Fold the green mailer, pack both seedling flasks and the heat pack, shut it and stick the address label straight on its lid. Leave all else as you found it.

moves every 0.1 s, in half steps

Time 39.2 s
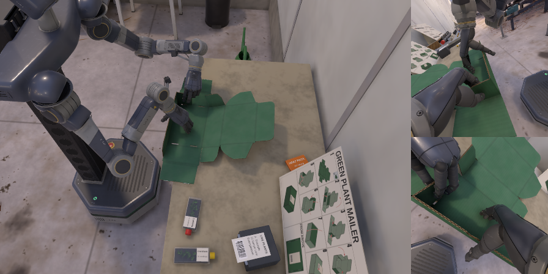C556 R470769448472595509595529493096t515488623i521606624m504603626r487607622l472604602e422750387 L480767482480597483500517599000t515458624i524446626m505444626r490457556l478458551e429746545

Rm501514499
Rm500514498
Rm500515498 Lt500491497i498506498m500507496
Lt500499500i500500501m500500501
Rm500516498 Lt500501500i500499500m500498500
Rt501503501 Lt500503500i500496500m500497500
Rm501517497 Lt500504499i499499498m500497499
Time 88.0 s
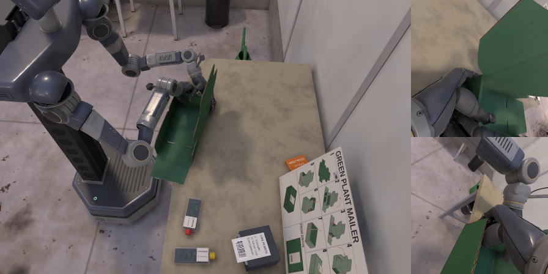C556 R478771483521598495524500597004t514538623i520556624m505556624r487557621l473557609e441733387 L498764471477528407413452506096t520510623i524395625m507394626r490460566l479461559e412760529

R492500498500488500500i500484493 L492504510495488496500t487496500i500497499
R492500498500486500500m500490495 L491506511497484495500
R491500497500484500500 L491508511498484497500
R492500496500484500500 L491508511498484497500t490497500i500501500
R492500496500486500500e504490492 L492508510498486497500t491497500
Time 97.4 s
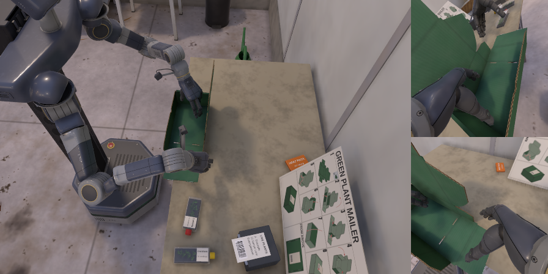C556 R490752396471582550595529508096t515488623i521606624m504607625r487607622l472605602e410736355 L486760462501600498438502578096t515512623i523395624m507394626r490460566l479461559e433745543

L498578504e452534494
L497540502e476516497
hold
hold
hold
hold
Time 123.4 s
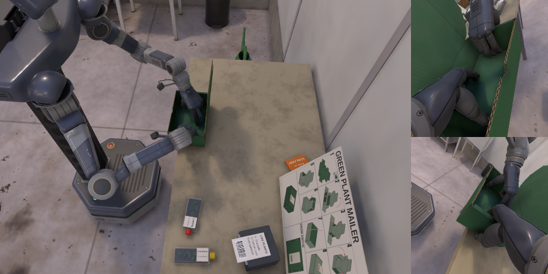C556 R479773425501600500510500600005t515539623i520558625m504560624r487560621l473560609e416736359 L486774463502600497438503579096t515512622i523395624m506394625r490460566l479461559e425750542

hold
hold
hold
hold
Lm499504502
hold
hold
hold
hold
hold
hold
hold
Lm499505502
Lm499505502
Lm499505503
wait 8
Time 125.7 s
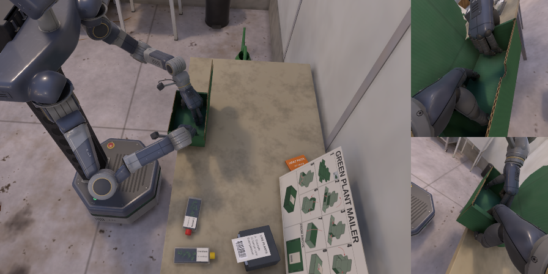C556 R479773425501600500510500600005t515539623i520558625m504560624r487560621l473560609e416736359 L486774463502600497439504579096t515512622i523395624m506394626r490460566l479461559e425750542

R529510507t503518493i500492497m500497499r500499500 L526524506m499504501
R558510511t505529485i500486494m500493497r501497499l500499500 L553522510
R582510514i499485494e564472526 L578520515505498507500
R592510515t504529484i499484493m501493497e569466533 L589520517t499496501
R587508514499500498500i499484494l500498500 L583518516m498500501
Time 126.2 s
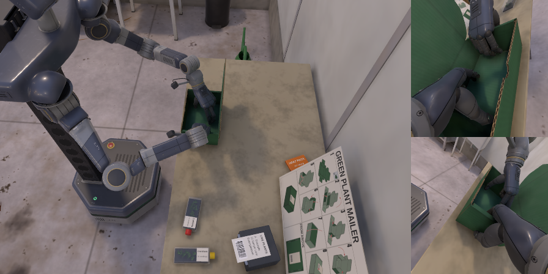C556 R496773428500600500509500600004t516540622i521558624m504559623r488560621l473560609e429730364 L503773465501600497438503579096t516510623i523395624m507397625r490460566l479461559e434745541

R573508511t503529485 L567518513t499496501
R543508507 L539518507t499497501m498499501
L513518505m498498502
R504508502l501497499 L501518504505498504500t499497501
Lm498498501
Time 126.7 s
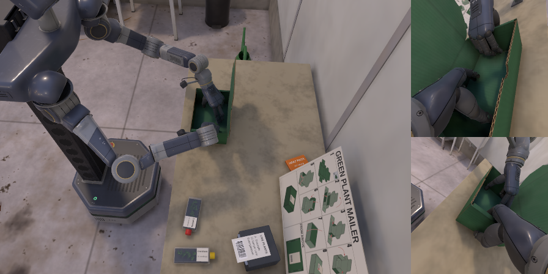C556 R503773429501600500509500600004t517540622i521558625m505559623r488560621l473559609e436727369 L510773467501600497438503578096t515509623i523395624m507395626r490460566l479461559e439741540

R503510501500500500500 Lm498498501
Lt499499500m498497500
hold
Lt500499500m498497500
hold
Lm498496500
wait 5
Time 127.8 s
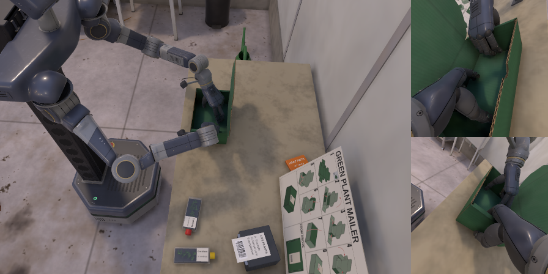C556 R503773429500600500508500600004t517540622i521558625m505559623r488560621l473559609e436727369 L510774467501600498438502578096t515508623i523395624m506393625r490460566l479461559e439741540

Rt502529485i499484493l501499500
hold
R501508502 L498518501t500499500
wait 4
Lm499499501
Lt501498501
hold
hold
Lt501499500
hold
hold
hold
Lm500499500
hold
hold
Lt500498501
Lm499500501
hold
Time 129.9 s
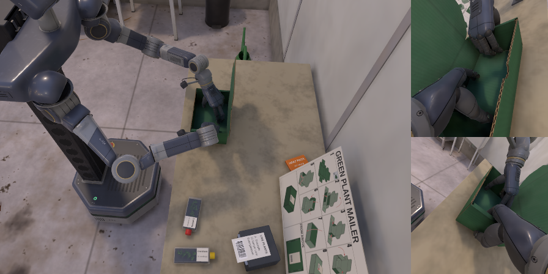C556 R503773429500600500509500600004t517540622i522558625m505559623r488560621l473559609e436727369 L510774467501600498438502578096t516509623i523395624m506393625r490460566l479461559e439741540

R500500500500500500500 Lt500499500
hold
Rt501528485i498483493l502498499
hold
R500500500500500500500
Rm500492497l501500500
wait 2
Rt501520491i500488496m500494498r500498500 Lm499500502
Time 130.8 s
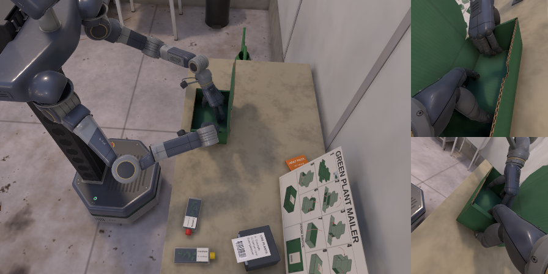C556 R503773428500600500508500600004t516540622i520559625m504559624r488560621l474560609e436727369 L510774467501600498438502578096t516509623i523395624m506393625r490460566l479461559e439741540

Rt500506498i500496499m500498499r500499500l500499500
Rt500499500i500501500m500501500r500501500l500501500
Rt500498500i500502500m500502500r500502500l500502500
Rt500497500i500503500m500503500r500504500l500504500 Lm499501501
Rt500495500i500504500m500504500r500505500l500506500
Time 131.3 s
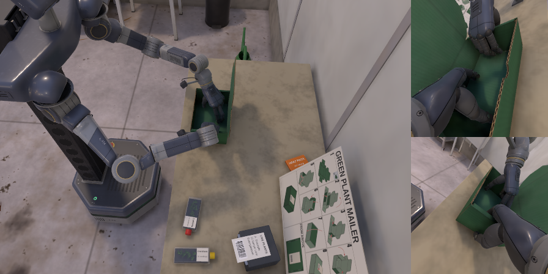C556 R503773428500600500508500600011t516537623i520562625m504562624r488563622l474563609e436727369 L510773467501600497438503578096t516509623i523395624m506393626r490460566l479461559e439741540

Rt500491501i500507500m500506501r500505500l499507500 Lm499501500
Rt500492501i500507500
Rt499494501i501505500m500502500r500502500l499503500 Lt499499500
Ri501503500
Rm500500501
Ri500500501m500500501
Ri500499500
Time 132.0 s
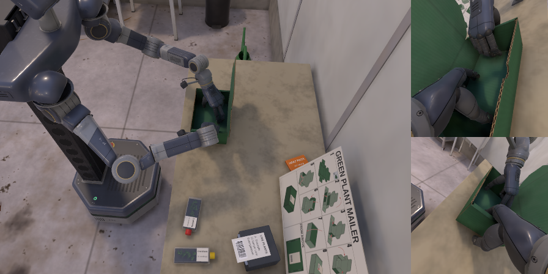C556 R503773428500600500508500600026t515527624i521570625m504567625r488568622l473569609e436727369 L510774467501600498438502578096t516509623i523395624m506393625r490460566l479461559e439741540

Rt500499500i500498500 Lt499498500
hold
Ri500498500
R500496500t500496500i500503500m500505499r500504500l500504500 Lt499497501m500501502
R499476503
R499454503499502498500t500495500i500505500m500506500r500505500l500505500 L497514502
R497440502t500493500i500507500m500507500r500507500l500507500 L497498502
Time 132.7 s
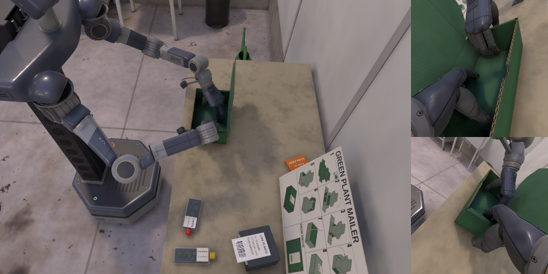C556 R503768429501600500509500600035t515522624i521571625m504572625r488572622l473574609e436725368 L510773467501600498438503578096t516509623i523395624m507393626r490460566l479461559e439741540

R493436500500500500500 L497474502
R489434498m500503500e508470487 L497438499501500502500t500502500
R482434491500504500500t500496500i500504500m500503500r500504500l500504500 L496406501500498500500t500505499m500500499
R466440465504520499500t500488500i500512500m500511500r500512500l500512499 L494394502499498498500
R453450438509536499500t500488500m500511500 L493400512499494498500e528460512
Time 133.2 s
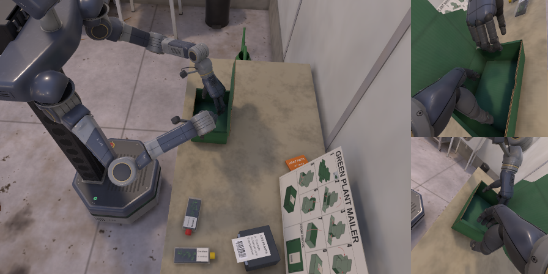C556 R499751426501600501515499599054t514513624i521582625m504581625r488582622l472585609e434721362 L510756467501600498437502578096t515511623i523395624m506394626r490460566l479461559e445734541

R444456422511544498500 L491432550501478502500e503476529
R447462425509542499500 L486466589504464502500e476498543
R468476457504526499500i500501500r500501500 L480488608505462504500e459512547
L476496611503468505500e454514543
L477500612503470505500e451512541
